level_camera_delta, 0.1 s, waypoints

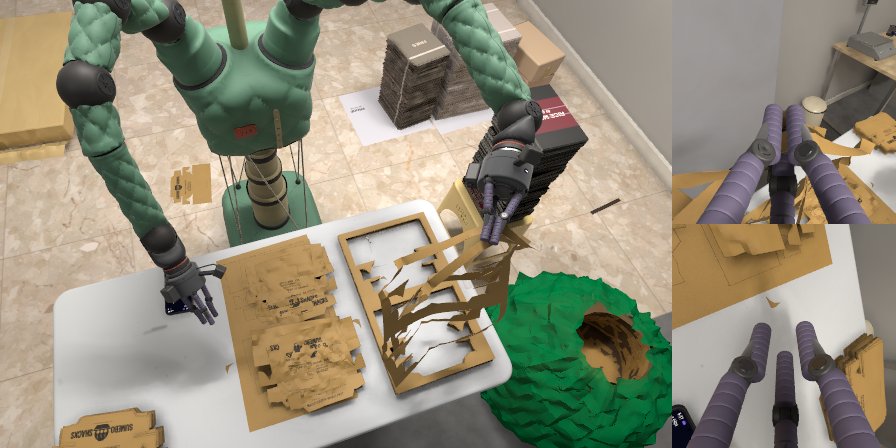R -284 1090 328, 40 72 -56, 42 -69 -59, 23. L 272 621 325, -34 14 -93, -80 -56 21, 5. Camera 1989, 3 87 49, 100 -4 0

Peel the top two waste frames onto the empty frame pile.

R500500500500500500500 L529517458500500500495
